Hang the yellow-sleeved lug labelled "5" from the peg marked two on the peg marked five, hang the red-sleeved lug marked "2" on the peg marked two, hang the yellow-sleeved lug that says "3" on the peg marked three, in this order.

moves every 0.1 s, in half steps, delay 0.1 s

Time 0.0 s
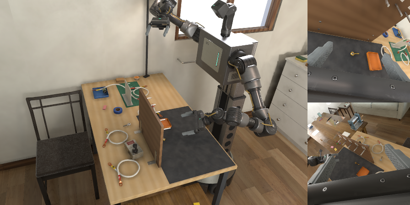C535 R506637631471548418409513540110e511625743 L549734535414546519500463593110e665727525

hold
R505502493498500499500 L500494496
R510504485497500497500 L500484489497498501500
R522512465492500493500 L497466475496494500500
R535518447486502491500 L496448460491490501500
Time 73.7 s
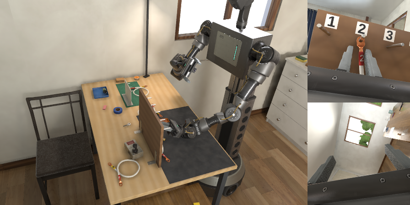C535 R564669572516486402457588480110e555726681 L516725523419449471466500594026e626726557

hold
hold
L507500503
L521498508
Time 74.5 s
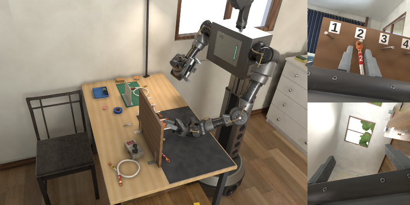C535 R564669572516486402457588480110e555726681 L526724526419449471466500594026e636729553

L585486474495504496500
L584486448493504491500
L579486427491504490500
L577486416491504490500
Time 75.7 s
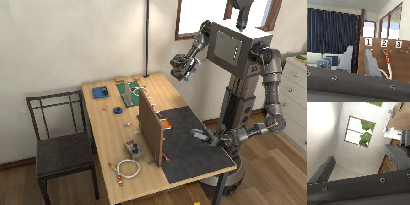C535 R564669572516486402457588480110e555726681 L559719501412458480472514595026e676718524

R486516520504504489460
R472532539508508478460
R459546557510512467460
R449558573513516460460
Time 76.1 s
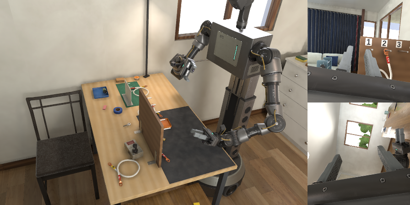C535 R559674577510489401467593486073e556727687 L559719501412457480472514595026e676718524

R443564583515518454466
R443568588514518452500 L502500501
R445570588514518452500
R448568587511520453500
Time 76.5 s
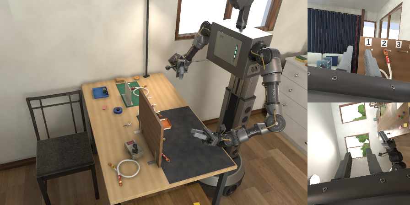C535 R546690598494500400503600500032e562729715 L559719501412457480472514595026e676718524

R449568590511522453500
R449570590513522454500
R448570592513524454500
R449570590511526453500
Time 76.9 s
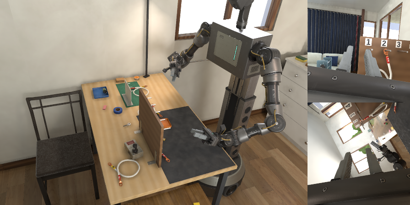C535 R535705617480514403538593505032e568724737 L559719501412457480472514595026e676718524

R448570593511528453500e527464581
R448568592511528455500e522462572
R448570592511528455500e515458568
R448570593511530455500e511454562
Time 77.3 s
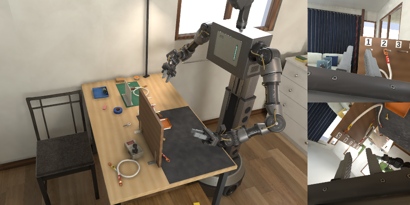C535 R524719637468530410567574501032e572716754 L559719501412457480472514595026e676718524

R447570595511534455500
R449566596510536457500
R452566597510536457500
R454566598509536459500
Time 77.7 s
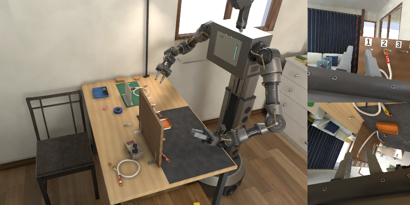C535 R514732655460546421585552488032e574708762 L559719501412457480472514595026e676718524

R454566600509538460500
R455564601508538462500
R459564602508540462500
R461562603507542464500
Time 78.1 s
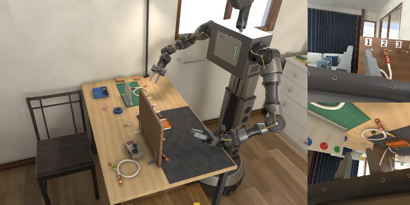C535 R503748679456565437589524462032e573698771 L559719501412457480472514595026e676718524

R462564605508542467500
R462562605508542469500
R466558602508542469500
R468552595509540471500
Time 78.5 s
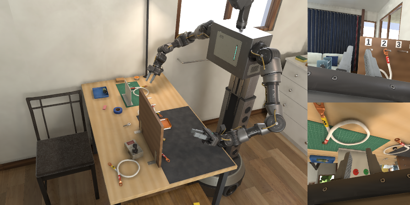C535 R495761701457578455577506437032e572694773 L559719501412457480472514595026e676718524

R471544583508536478500
R480530559508526484500
R490518537506516489500 L500500500
R496508518
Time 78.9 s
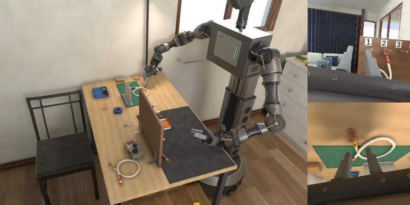C535 R491768714460585466564500423032e569693772 L559719501412458480472514595026e676718524

hold
R500500500500502500500
hold
R500500500500500500500
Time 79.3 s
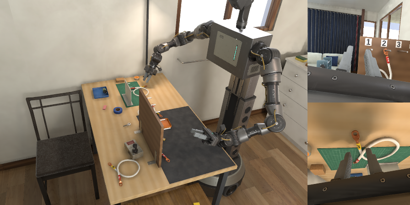C535 R490768716460586468562500422032e568693772 L559719501412457480472514595026e676718524

R498500499500498500490
R495504496
R492512493
R485522488500502500500
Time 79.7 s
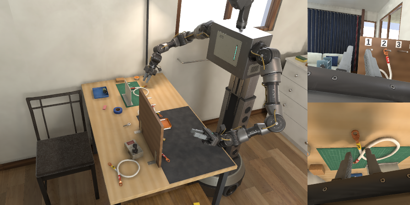C535 R490769715460586468563500422023e568694771 L559719501412457480472514595026e676718524

R480530484
R482530487
R488528491
R495524496
